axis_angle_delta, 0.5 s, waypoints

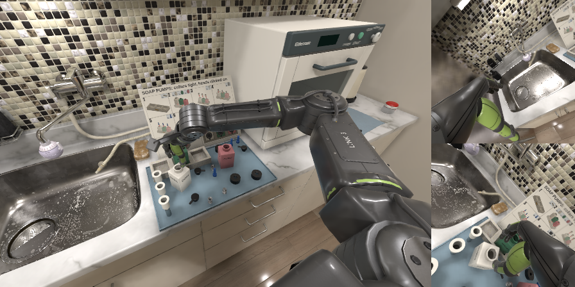R 512 -112 985, 0 -1 -100, 97 25 0, 49, tips 15 15 124, 24 79 125, 7 79 125, -10 40 66, -22 39 59. L 363 422 1268, 0 0 -100, -100 0 0, 96, tips 15 12 123, 21 -106 124, 4 -106 125, -13 -107 122, -28 -104 102. Base. Head -28 41. Camera 96 -38 1404, 66 -35 -66, -47 -88 0

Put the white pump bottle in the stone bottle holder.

right position: -1.4 0.6 -0.5; rotation: 0.09 0.04 1.00 2.1; gripper: 5.0; thumb: 0.0 0.0 0.0; index: 0.0 0.0 0.0; middle: 0.0 0.0 -0.1; ring: 0.0 0.0 0.0; little: 0.0 0.0 0.0
left position: 0.0 0.0 0.0; rotation: 0.75 -0.65 0.10 0.1
base: 0.0 0.0 0.0
